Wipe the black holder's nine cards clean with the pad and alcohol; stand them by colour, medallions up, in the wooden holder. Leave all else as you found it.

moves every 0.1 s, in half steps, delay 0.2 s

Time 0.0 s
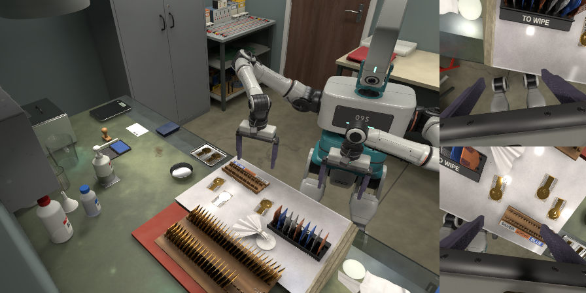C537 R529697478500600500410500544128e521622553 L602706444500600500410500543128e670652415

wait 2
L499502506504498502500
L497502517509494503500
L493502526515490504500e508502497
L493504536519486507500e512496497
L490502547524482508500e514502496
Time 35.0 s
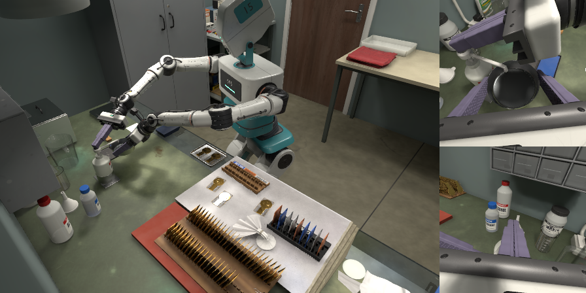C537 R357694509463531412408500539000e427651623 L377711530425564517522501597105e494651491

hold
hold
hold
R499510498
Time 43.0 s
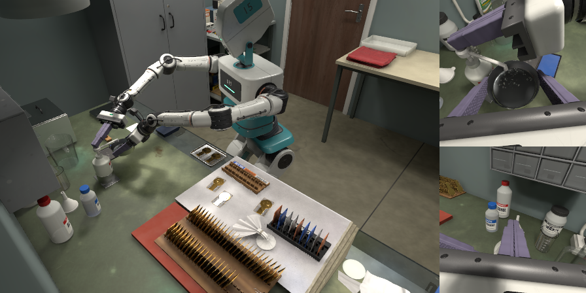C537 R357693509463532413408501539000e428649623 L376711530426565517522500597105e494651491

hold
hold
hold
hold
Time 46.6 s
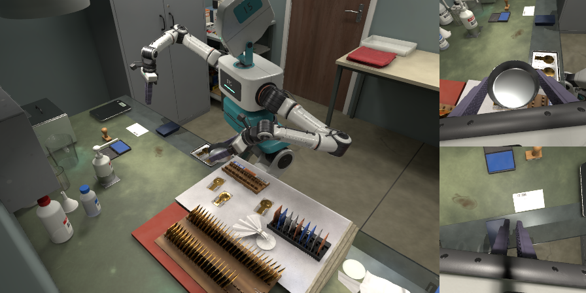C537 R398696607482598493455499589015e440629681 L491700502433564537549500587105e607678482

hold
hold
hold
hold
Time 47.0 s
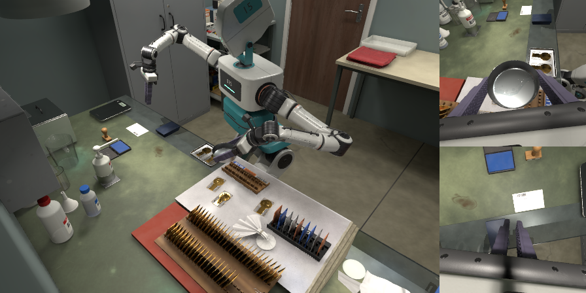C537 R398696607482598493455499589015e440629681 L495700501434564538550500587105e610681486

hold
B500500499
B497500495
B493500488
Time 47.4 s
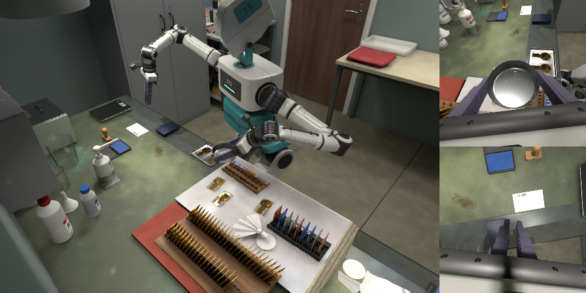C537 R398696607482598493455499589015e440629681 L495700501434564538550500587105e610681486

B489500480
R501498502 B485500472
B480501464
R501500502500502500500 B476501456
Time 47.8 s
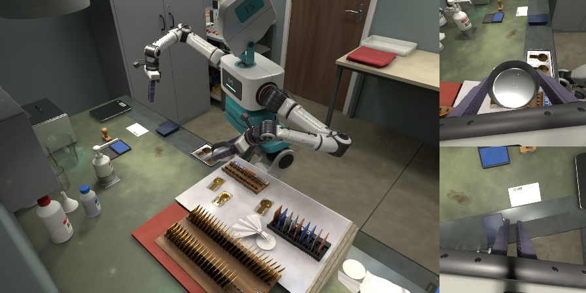C537 R402696615482598494459498591015e446629685 L493700504436564541554500584105e608681484

L500498500 B472501450
R501500502 B469502444
B466502438
R501498502 B464502433
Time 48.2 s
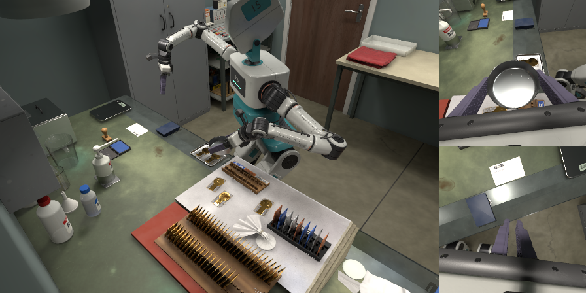C537 R416696639481598496474499596015e467629701 L491700516442564550565500576105e602681480

B461502429
B459503425
L501500502 B458503422
B457504420
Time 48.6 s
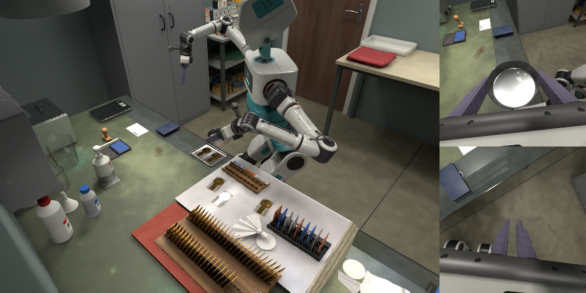C537 R443696670481598500494499600015e505629720 L491700534454564561580500560105e592680476

B456504419
B455503419
B456503419
B457503420
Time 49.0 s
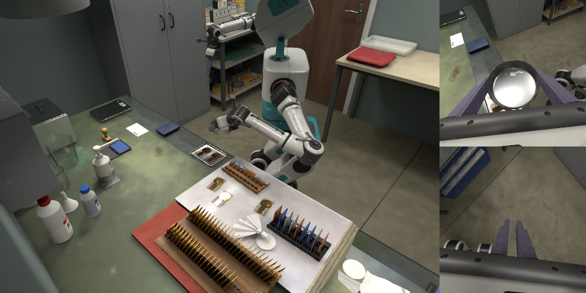C537 R482696698481598505519499598015e554629731 L495700555471564571592500539105e579680473

B458503422
B459503426
B461503429
B463502433
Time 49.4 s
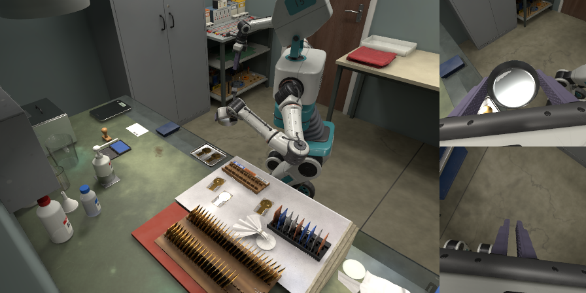C537 R527696716483598509542499591015e605629730 L504700574488564576599500515105e566680474

B466502438
L499498498 B469502444
B473501450
B477501456
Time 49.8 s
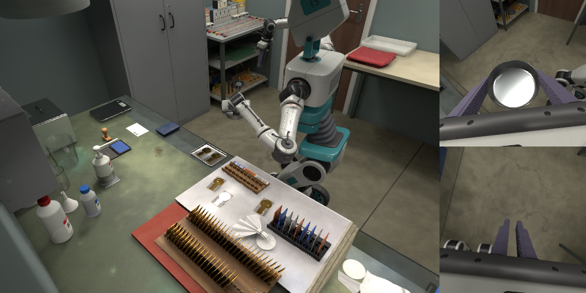C537 R566696721485598513560499580015e646629719 L515700587504564576600500495105e555680477

L500500500 B480501463
R497500499 B484500471
B489500480
B493500488
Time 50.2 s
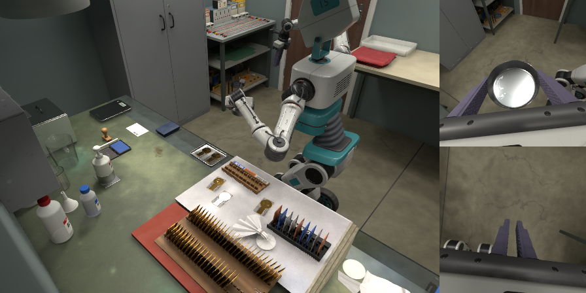C537 R590696721487598514569499572015e672629707 L523700594513564575598500482105e548680480

R497502499 L499500498
B495500505
B488500515
B478499527
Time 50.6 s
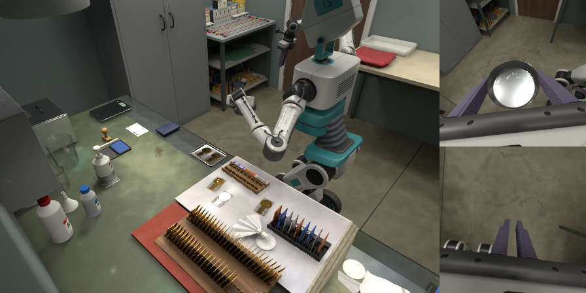C537 R596696720487598515572499570015e679629703 L525700595516564575598500480105e547681481

R501496497500498500500 B468499538
R499498498 L501500497 B460498547
B453498555
L501498497 B448497563
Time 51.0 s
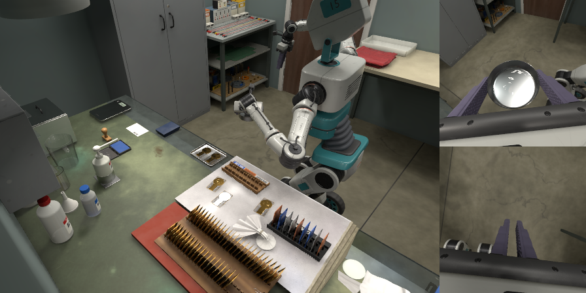C537 R591696709486598513564499577015e676629700 L533700577509564576599500489105e561681469

B443497569
R499500498 B440496573
B437495576
B436495577
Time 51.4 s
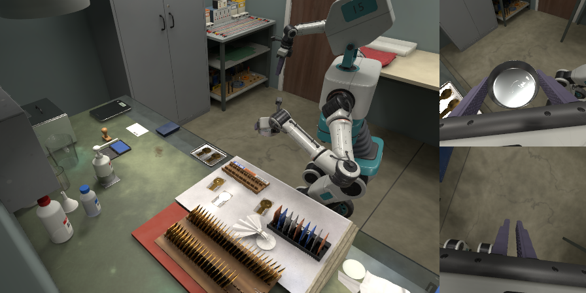C537 R585696683484598510548498588015e670629692 L554700542493564576600500509105e602681443

B437495577
B439496575
B441496571
B445497566
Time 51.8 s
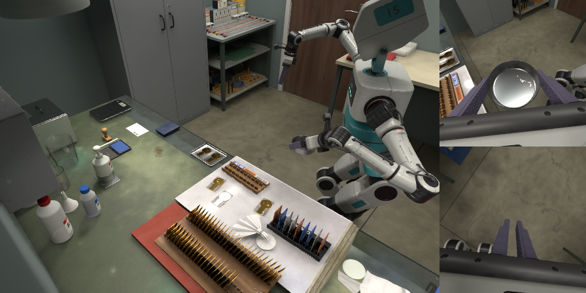C537 R584696652482598506526498597015e665629681 L588700508475564573595500532105e657681423

B451497560
R499500503 B458498552
B465498542
B473499532
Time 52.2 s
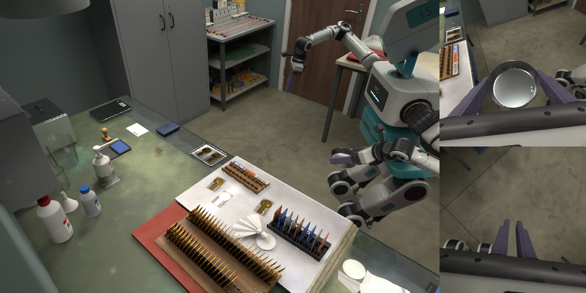C537 R590696627481598503506498600015e663629671 L621700486461564566587500550105e709681416

B482500522
R498502501 L497502502 B492500511
R499502503 B501500506
B510500511
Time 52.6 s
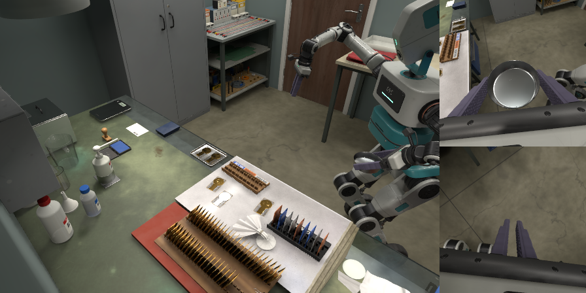C537 R594695616481598501497498600015e663629665 L638700479456564563582500558105e735681417

B520501523
R498500497 L499500498 B530501535
B538501545
B546502554
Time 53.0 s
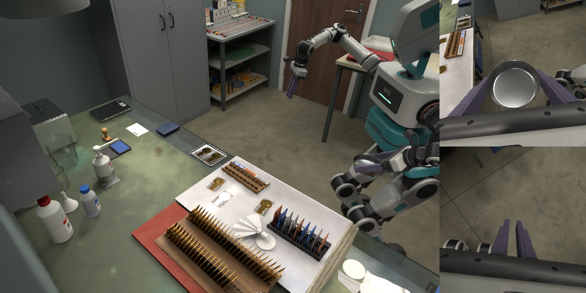C537 R585695610481598500492499600015e655629663 L635700475453564560579500562105e736681418

R499502498 B553503562
B558504568
B561504573
L502500499 B564505576
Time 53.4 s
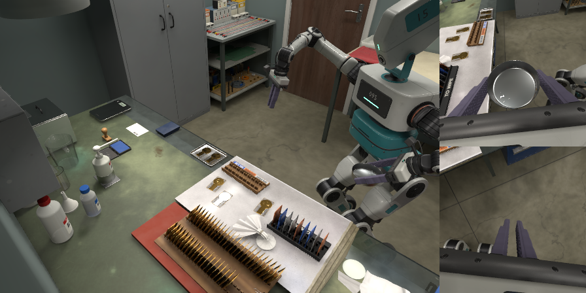C537 R555696583481598497475499597015e617629649 L628700459443564551567500574105e737681420

B565505577
R499500498 B565505576
B562504574
B559504570
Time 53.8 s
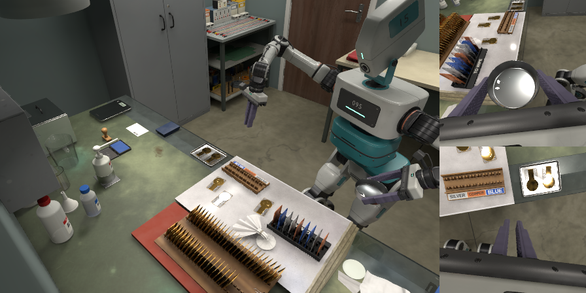C537 R523696539483598492453499588015e569629619 L623700436433564537548500588105e738681424

B554503564
B548503556
R501498502 B540502547
B532501538
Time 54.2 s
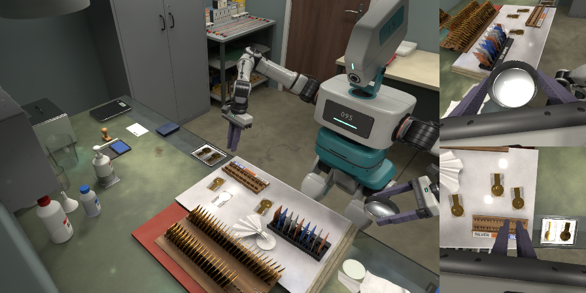C537 R504696495485598489436498577015e531629581 L623700415427564522528500596105e738681427

B523500528
L498498501 B514500516
R501498504
hold
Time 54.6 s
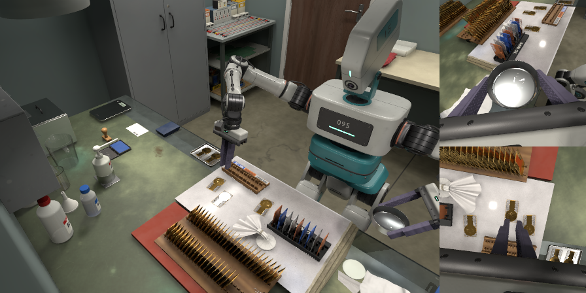C537 R497696471486598488428498569015e513629556 L625700404425564514518500598105e738681429

hold
hold
hold
hold
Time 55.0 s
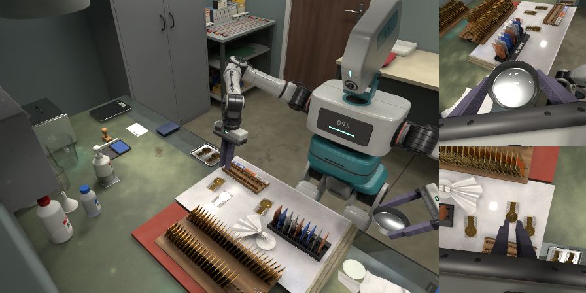C537 R497695471486598487428499569015e512629555 L625700404425564514518500598105e738681429

hold
hold
hold
hold
